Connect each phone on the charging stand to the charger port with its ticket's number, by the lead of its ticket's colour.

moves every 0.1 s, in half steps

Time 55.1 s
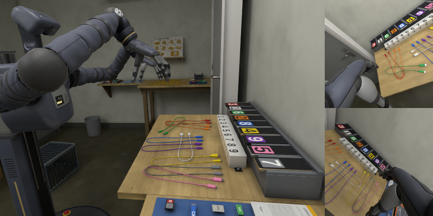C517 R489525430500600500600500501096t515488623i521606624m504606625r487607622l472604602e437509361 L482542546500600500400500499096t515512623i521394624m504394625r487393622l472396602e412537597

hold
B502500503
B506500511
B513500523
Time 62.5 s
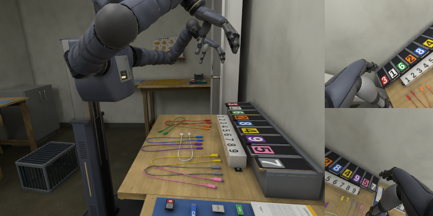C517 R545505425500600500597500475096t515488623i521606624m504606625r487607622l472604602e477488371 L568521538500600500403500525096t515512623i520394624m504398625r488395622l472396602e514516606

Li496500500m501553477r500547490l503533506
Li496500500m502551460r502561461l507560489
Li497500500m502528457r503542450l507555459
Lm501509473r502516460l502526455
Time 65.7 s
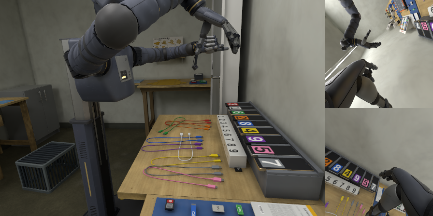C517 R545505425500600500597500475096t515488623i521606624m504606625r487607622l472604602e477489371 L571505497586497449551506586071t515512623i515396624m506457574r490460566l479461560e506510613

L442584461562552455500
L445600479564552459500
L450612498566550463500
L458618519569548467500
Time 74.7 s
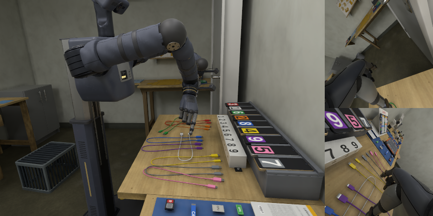C517 R526583454481598500500500400072t515488623i515605624m506544574r490540566l478539560e509491420 L548574571481598498510500400071t515512623i515396624m506457574r490460567l479461560e515496605

R502536501500502500500t500510501i500484500e506544490
R501554503t500512501i500484498e508554498
R501562503501502498500t500513501i500489494e507562500
R501556503501502498500i501488483e503558495
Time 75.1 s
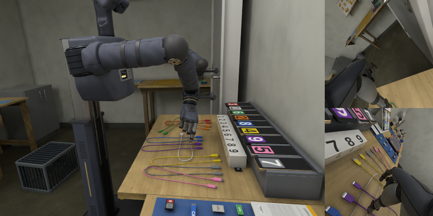C517 R526595455481598501498500400047t515503627i515585620m506544574r490540566l478539560e511503419 L548574571481598498510500400071t515512623i515396624m506457574r490460567l479461560e515496605

R500540500i501489486e502546497
R500522500t500501497i501491491e501524498
Rt500505493i501491498e500504500
Rt501510485i502488500
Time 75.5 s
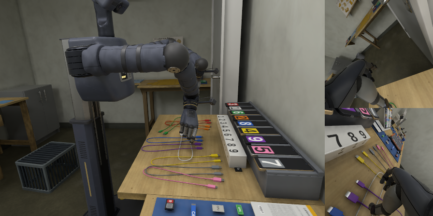C517 R526599455481598501498500400037t516506623i516573608m506544574r490540566l478539560e511509419 L548574571481598498510500400071t515512623i515396624m506457574r490460567l479461560e515496605

Rt501510484i501495500
Rt500509489i500495500
R503504499502496501500t500509495
R513514498504490500500t501511499i500497500
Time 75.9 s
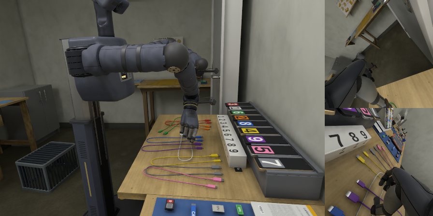C517 R527600455481598501500501400018t516521607i517564608m506544574r490540566l478539560e511509419 L548574571481598498510500400071t515512623i515396624m506457574r490460567l479461560e515496605

R520528498506484501500t501510500
R524540498509480501500t501503499i501497498e496538488
R521542501507484500500t500506496i502489494m500500498r500501498l501501498e493550484
R510532499504492500500t500502500i500501500m500499500r500501500l501500500e494540490
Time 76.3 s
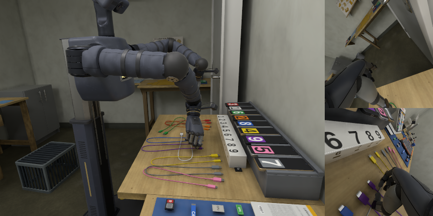C517 R531607455480598504511506401008t517529605i519559606m506544574r490540566l479539559e510516417 L548574571481598498510500400071t515512623i515396624m506457574r490460567l479461560e515496605

R502522501i499503502m500500501e496528495
R500516500t500500502i499505503m500500501r500500501l500500501e497524498
R498512499e496518495
hold
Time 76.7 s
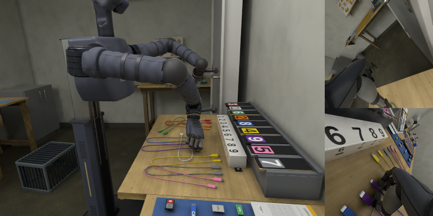C517 R531610454480598504513506401006t517531607i518561607m506543574r490541566l479539560e509521416 L547574571481598498510500400071t515512623i515396624m506457574r490460566l479461560e515496605

R500504500i499502502
hold
Ri499503502
hold
Ri499504502
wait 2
Rt500505500i500497502
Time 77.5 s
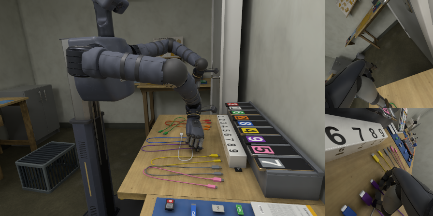C517 R531610455480598504513506401007t517531607i518562607m506543574r490541566l479539560e509521416 L547574571481598498510500400071t515512623i515396624m506457574r490460566l479461560e515496605

Ri500496501
Ri500496501
Rt500502500i500495500
hold
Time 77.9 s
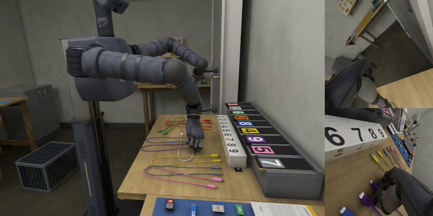C517 R532610454480598504512506401000t517536607i518558607m506543574r490541566l479539560e509521416 L547574571481598498510500400071t515512623i515396624m506457574r490460567l479461560e515496605

Rt500502500i500496501
Ri500501501
Rt501498499i500500501
Rt502508494i502491495m500500498r500500498l500500499
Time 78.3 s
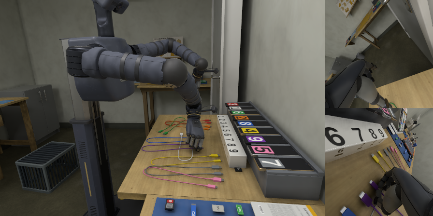C517 R532610454480598504512506401000t517536607i519557607m506543574r490541566l479539560e509521416 L547574571481598498510500400071t515512623i515396624m506457574r490460566l479461560e515496605

Rt503518487i504482488m500500497r500500497l500500497
Rt504524483i505478483m500500497r500500497l501500497
Rm500500497r500500497
Rm500500497r500500497l501501498
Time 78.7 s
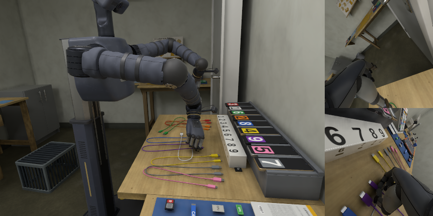C517 R532610454480598504512506401000t518539605i519553606m506543571r490540563l479539557e509521416 L548574571481598498510500400071t515512623i515396624m506457574r490460567l479461560e515496605

Rt504524482i506478482m500500497r500500497l500500498
Ri506477482m500500497r500500497l500500498
Rt504524482m500500497r500500497l500500498
hold
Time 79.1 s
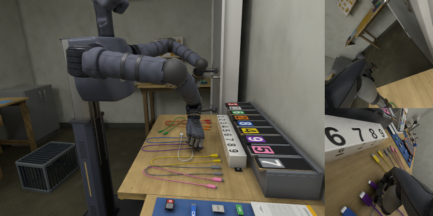C517 R532610454480598504512506401000t518539605i519553607m506543567r490540559l479540554e509521416 L548574571481598498510500400071t515512623i515396624m506457574r490460566l479461560e515496605

Rt504525481i506477481m500500497r500501498l500501498
hold
hold
R499488502498502499500m500501499r499501499l500501499
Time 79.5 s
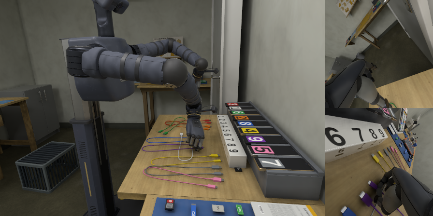C517 R532610454480598504512506401000t518540605i519553607m506543564r490541557l479541552e509521416 L548574571481598498510500400071t515512623i515396624m506457574r490460567l479461560e515496605

R498466499496506500500
R496442495493512500500t504524482i506477481m500501499l500501499
R487432487493516500500t503521485i505480485m500501498r500501498l500501499
R468450472494524499500t502517489i504483488l500501498
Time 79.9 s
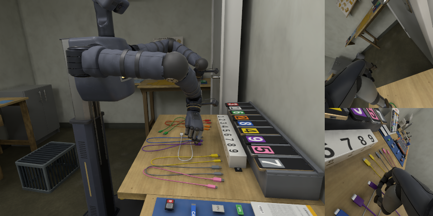C517 R530600453481598501505502400000t518540606i519553608m506545562r490542556l478542551e510515414 L548574571481598498510500400071t515512623i515396624m506457574r490460567l479461560e515496605

R450478451496532500500t502516490i504484489r500501499
R434498435499538502500t502519487i504482487r500501500l501500500
R423508426502542501500t503521485i505480485m500500501
R419512421500544500500t504523483i506478482
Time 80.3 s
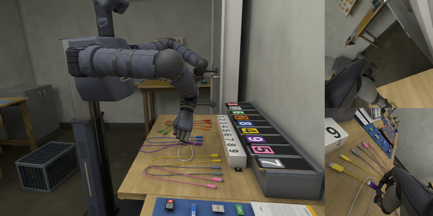C517 R517598440482598505477501403000t518540607i519553608m506545561r490543555l478542550e504514399 L548574571481598498510500400071t515512623i515396624m506457574r490460567l479461560e515496605

R417512420499546502500t504526480i506476479
R416512422499546502500
R416512422499546502500t503522484i505479483
R417512420499544502500t503521485i505480484
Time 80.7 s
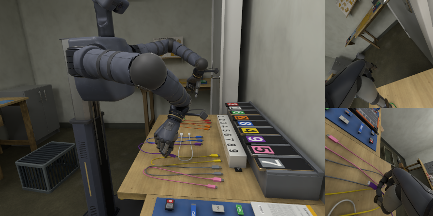C517 R499600423485598511445500416000t518540607i519553609m506545562r490543555l478542550e489515379 L548574571481598498510500400071t515512623i515396624m506457574r490460566l479461560e515496605

R416512422502544501500t502517489i504483488m500500499r500501499e407496418
R420510424500544500500t502514491i503486490e401492427
R424510429499542502500e396496436
R437518441499538502500m500500501r499500500l500500501e413502455
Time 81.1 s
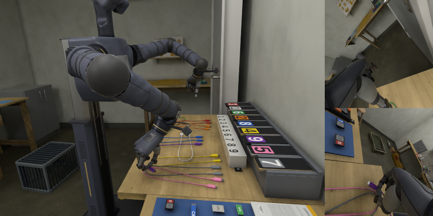C517 R481603407489598515421501439000t518540607i519552609m507545561r490544555l478542550e467514363 L548574571481598498510500400071t515512623i515396624m506457574r490460567l479461560e515496605

R454526456500532500500e432502469
R474530473500524500500
R490532489499516502500
R498522499499508502500
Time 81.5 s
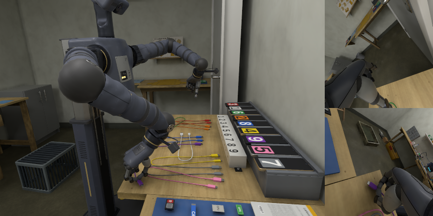C517 R474609401492598517410500455000t518540607i519552609m506545562r489544555l478542551e458516359 L547574571481598498510500400071t515512623i515396624m506457574r490460567l479461560e515496605

hold
hold
Rt502515490r500499500
Rt501510493i502491493m500499503r500499502l500499501
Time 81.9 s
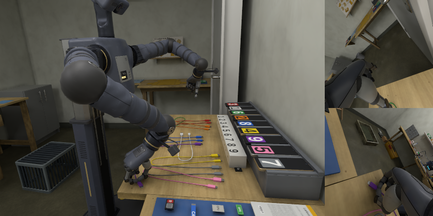C517 R474610401492598517410500456000t518540607i519552609m506545562r489543555l478542551e459517359 L548574571481598498510500400071t515512623i515396624m506457574r490460566l479461560e515496605

Rt500500498i500502497m500499506r501498506l501498504
Rt500492500i499510499m500499510r501497507l502496506
Rt500490501i499511500r500498507l501498506
Rt500491501m500500505
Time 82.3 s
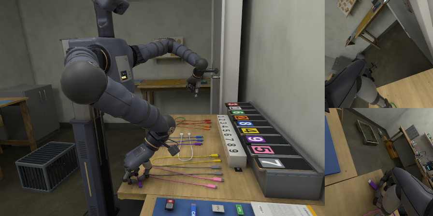C517 R474610401492598517410500456001t518536606i518559607m507544571r490540562l479539556e459517359 L548574571481598498510500400071t515512623i515396624m506457574r490460567l479461560e515496605

Rt500497500l500500503
Rm500500501r500500502
R500498500i500499500r500500501l500500501
R499488502i500499500
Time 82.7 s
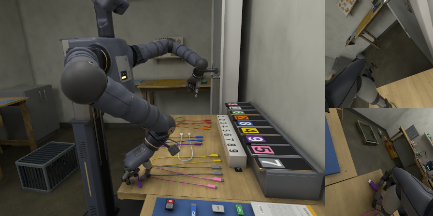C517 R474610401492598517410500456008t518530606i518564608m507544574r490540566l479539560e459517359 L548574571481598498510500400071t515512623i515396624m506457574r490460567l479461560e515496605

R498474503
R495462509
R491456515
R490464520
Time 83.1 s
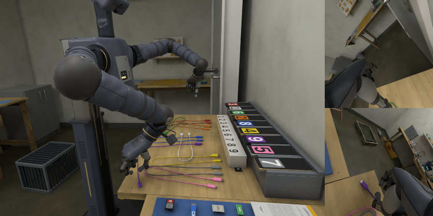C517 R473602403492598517410500456008t518530606i518563608m507544574r490540566l479539560e456514358 L548574571481598498510500400071t515512623i515396624m506457574r490460567l479461560e515496605

R491474518
hold
R498496503
hold
hold
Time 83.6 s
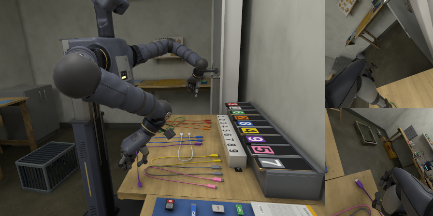C517 R472599405492598517410500456008t518530606i518563608m507544574r490540566l479539560e456513358 L548574571481598498510500400071t515512623i515396624m506457574r490460567l479461560e515496605

R517500503500492500500
R540498507500484500500
R566496514500472500500
R589494518500462500500e586494542
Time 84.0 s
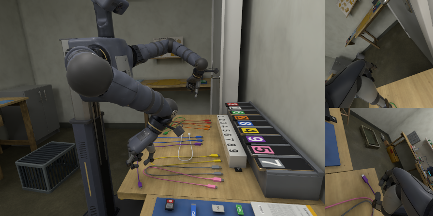C517 R480598407490598516416500446008t518530606i518563608m507544574r490540566l479539560e464513361 L547574571481598498510500400071t515512623i515396624m506457574r490460567l479461560e515496605

R606494521500456500500e593486551
R612492523500454500500
R614492524500452500500
R614492524501450498500
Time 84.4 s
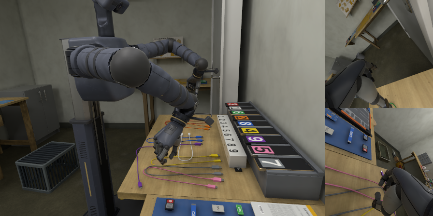C517 R501597411485598512436500423008t518530606i518563608m507544574r490540566l479539560e484511374 L548574571481598498510500400071t515512623i515396624m506457574r490460567l479461560e515496605

R612492523501452498500
R608494522499454497500
R595496520499458497500
R577498516499464497500
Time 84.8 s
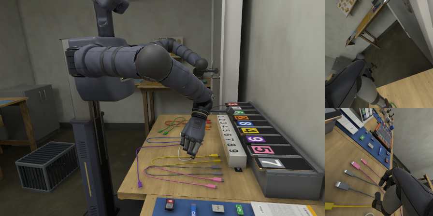C517 R527596416481598506470500405008t518530606i518563608m507544574r490540566l479539560e496510387 L548574571481598498510500400071t515512623i515396624m506457574r490460567l479461560e515496605

R548510510501472498500
R521522503501480498500
R507518500498488499500
hold
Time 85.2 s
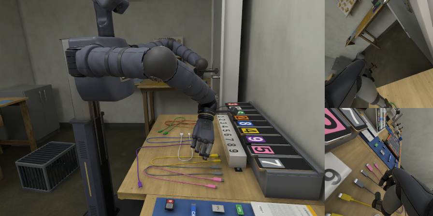C517 R534598417481598503485500401008t518530606i518563608m507544574r490540566l479539560e499512391 L548574571481598498510500400071t515512623i515396624m506457574r490460567l479461560e515496605

hold
hold
R508510498
R518522497
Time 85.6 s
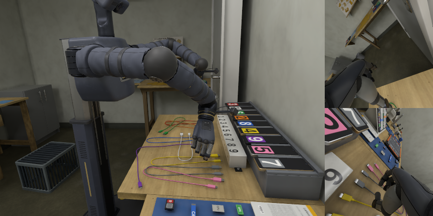C517 R535599417481598502486500401008t518530606i518563608m507544574r490540566l479539560e500512392 L548574571481598498510500400071t515512623i515396624m506457574r490460567l479461560e515496605

R522536494
R522542494
R513536498501500498500
R503522499
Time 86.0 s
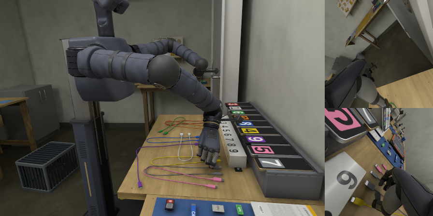C517 R539607416481598503486500401008t518530606i518563608m507544574r490540566l479539560e501517395 L548574571481598498510500400071t515512623i515396624m506457574r490460566l479461560e515496605

R500516500
R500514500
R500508500
hold
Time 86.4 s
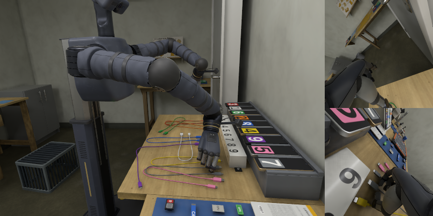C517 R539610416481598503486500401008t518530606i518563608m507544574r490540566l479539560e501519396 L548574571481598498510500400071t515512623i515396624m506457574r490460567l479461560e515496605

Rt500504500i500496500
Rt500505500i501495500
Ri501495500
Ri501495500
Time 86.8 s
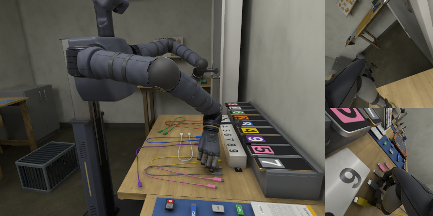C517 R539610416481598503486500401002t518535607i519559608m507544574r490540566l479539560e501519396 L548574571481598498510500400071t515512623i515396624m506457574r490460566l479461560e515496605

Ri500495500
Rt500502500i500495500
Rt500502500i500495500
Rt500503500
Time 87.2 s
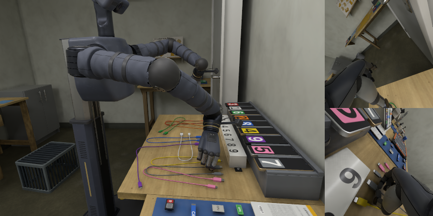C517 R539610416481598503486500401000t518537607i519553608m507544574r490540566l479539560e501519396 L548574571481598498510500400071t515512623i515396624m506457574r490460567l479461560e515496605

Rt500503500
Rt500504498i501496497
Rt500504497i501495497m500500499r500500499l500500499
Rm500500498r500500498l500501498
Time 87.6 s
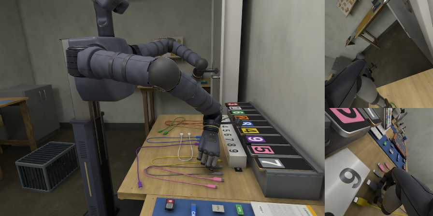C517 R539610416481598503486500401000t518538606i519552608m507544574r490540566l478539559e501519396 L548574571481598498510500400071t515512623i515396624m506457574r490460567l479461560e515496605

Rt500505498i501494497
Rt500505497m500500498r500501498l501500498
Rt501506497i502493496r500501498l501500499
hold
